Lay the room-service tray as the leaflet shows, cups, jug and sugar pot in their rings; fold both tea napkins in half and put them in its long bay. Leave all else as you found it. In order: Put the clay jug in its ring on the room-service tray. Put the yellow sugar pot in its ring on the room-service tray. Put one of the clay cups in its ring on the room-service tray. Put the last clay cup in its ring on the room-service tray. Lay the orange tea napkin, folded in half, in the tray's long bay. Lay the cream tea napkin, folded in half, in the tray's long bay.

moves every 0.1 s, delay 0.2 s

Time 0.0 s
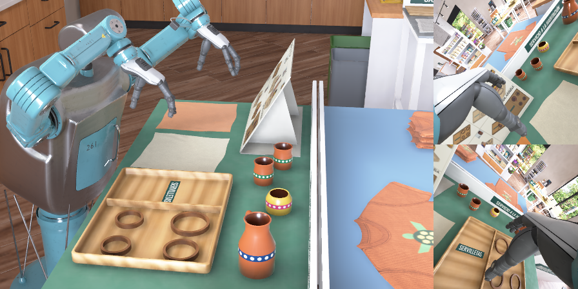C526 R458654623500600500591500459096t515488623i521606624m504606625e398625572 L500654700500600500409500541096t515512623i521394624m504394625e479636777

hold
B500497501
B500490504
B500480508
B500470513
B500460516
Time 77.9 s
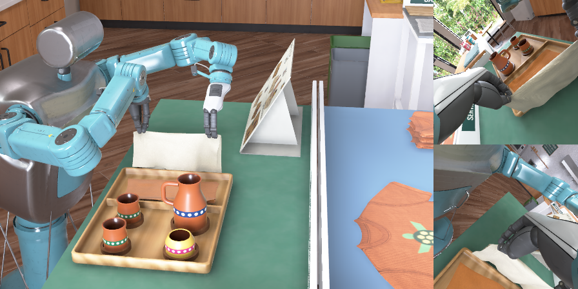C526 R445684649501600500514500599000t516540623i521551625m504541622e418660562 L497684643500600500515500599000t514450622i522441625m504436623e476650729

R497525483 L497525483
R497524480 L497524479
R497523477 L496523477e500507480
R497523476e478512485 L496523477
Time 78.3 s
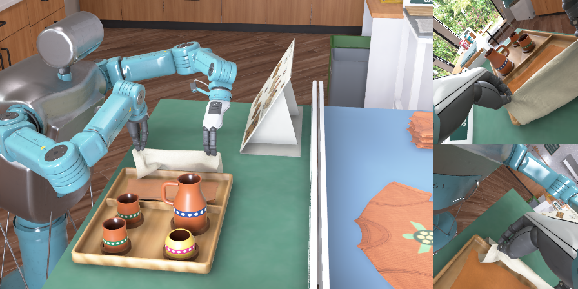C526 R444696640500600500514500599000t516540623i521551625m504541622e411667556 L496696634500600500515500599000t514450622i522441625m504436623e477655723

R497522476e477510485 L497522477
R497521476 L497521477
R497517477 L496518477
R497513477 L496513477
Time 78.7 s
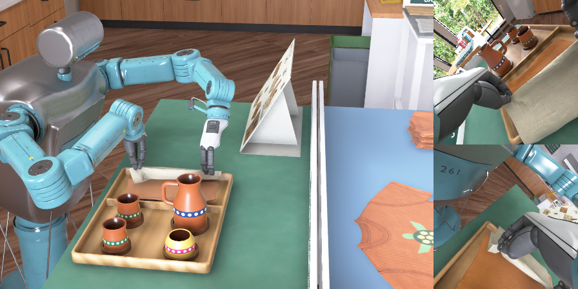C526 R443705630500600500514500599000t516540623i521551625m504541622e402672549 L495705624500600500515500599000t514450622i522441625m504436623e477659714

R497510478 L496509478
R497508479 L497507479t503488495
R497505483t501508497i499495498m500505501 L498505483t503496498i499507498m500500501
R498503488t500496500i500506500m499516503 L498503488t502511501i499499499m500499501
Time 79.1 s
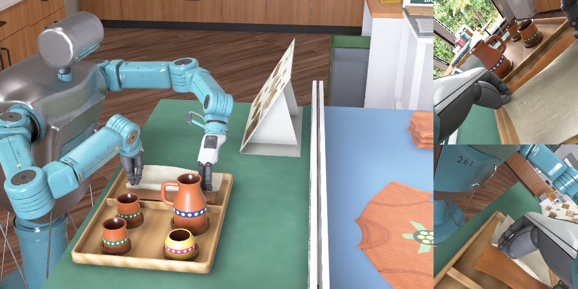C526 R441709622500600500514500599000t516540623i521551625m504541622e393675545 L493709616500600500515500599000t514450622i522441625m504436623e474662705

Rt499489501i500514500m499524504 Lt502522502i499494500m500498501
R500499498t500486502i500514500m499519502 L500499498t502523502i500492500m500498501
R500498500t500490501m501511500 Lt500515502i500494501m500499501
R500498500t500496501i500504501 L500498500t500505501
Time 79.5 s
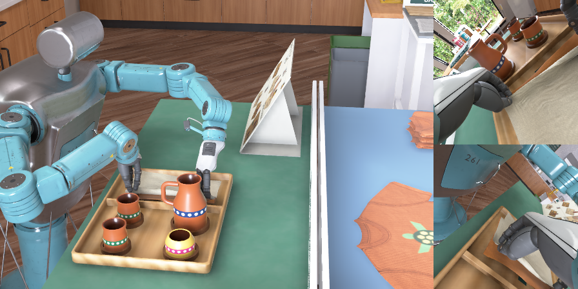C526 R441711618500600500514500599012t515534623i521560625m503560626e391675544 L493711611500600500515500599013t515464623i521437625m504434624e473663701

hold
hold
Ri500499500
hold
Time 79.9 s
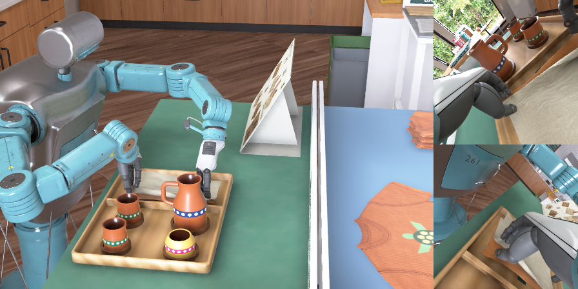C526 R441710618500600499514500599025t515527625i521567626m504567625e391675544 L493710611500600500515500599024t515473625i521433625m504434625e473663701

R500499500 L500499500
R500493500 L500493500
R501485502t500498500i500502500m500502500 L500485502t500502500i500498500m500498500
R502474511t500493500i500508500m500508500 L501474510t500508500i500492500m500492500e502483508
R503466521t500487500i500513500m500513500 L503466521t500513500i500487500m500487500e504478519
R504461531t500487500i500513500m500513500 L505462531t500514500i500487500m500487500e506477528
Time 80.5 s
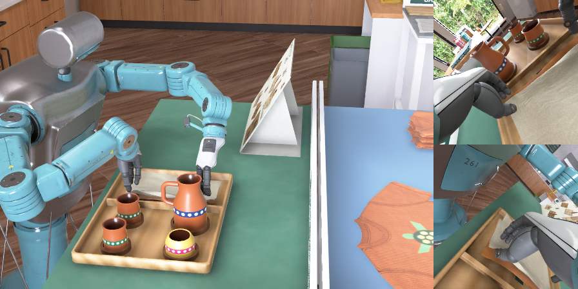C526 R441706618500600500514500599027t515526625i521567626m504568625e393673545 L493706612500600499515501599027t515474625i521432625m504432625e473659703

R505461537e535476519 L506461537t500509500
R506462540e536473523 L507462540
R505462541e534472526 L506461540
R505464538e530474527 L505464538
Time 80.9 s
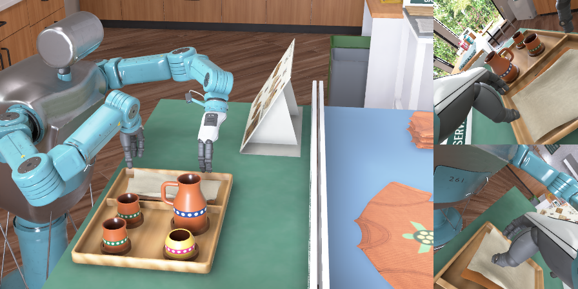C526 R443689632500600499514501599054t515513625i521581626m504582625e407662553 L495690625500600499515501599055t515488625i521418625m504418625e475650717

R505467534e524475526 L505467534
R503476525 L504476525
R502486515 L503486515501500500500
R501494506 L501494506
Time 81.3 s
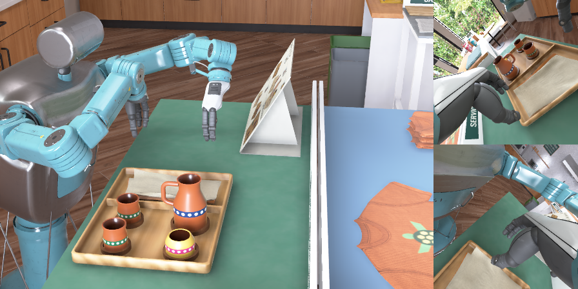C526 R445675647500600499514501599055t515512625i521582626m504582625e418652564 L497675641500600499515501599056t515489625i521418625m504418625e475644727

R501498502 L500497502
hold
R500500500
hold
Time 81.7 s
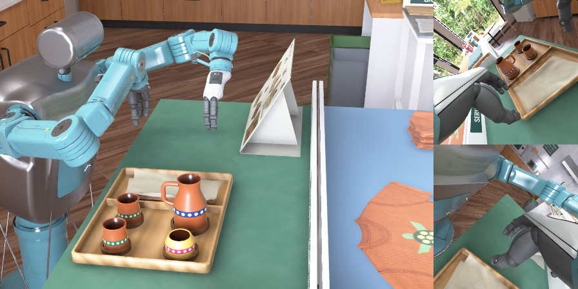C526 R445672650500600499514501599055t515512625i521582626m504582625e419651565 L497672644500600500515500599056t515489625i521418625m504418625e475644728

hold
hold
hold
hold
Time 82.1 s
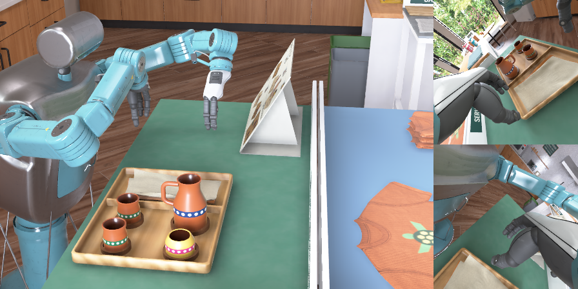C526 R445672650500600499514501599055t515512625i521582626m504582625e419651565 L497672644500600500515500599056t515489625i521418625m504418625e475644728

hold
hold
hold
hold
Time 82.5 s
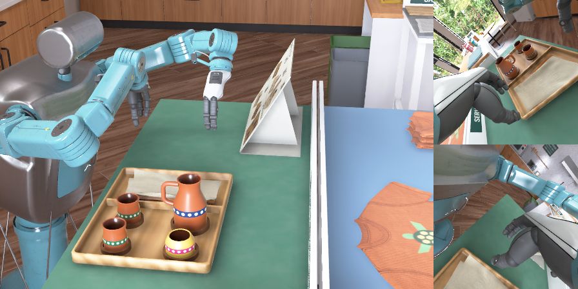C526 R445672650500600499514501599055t515512625i521582626m504582625e419651565 L497672643500600500515500599056t515489625i521418625m504418625e475644728

done
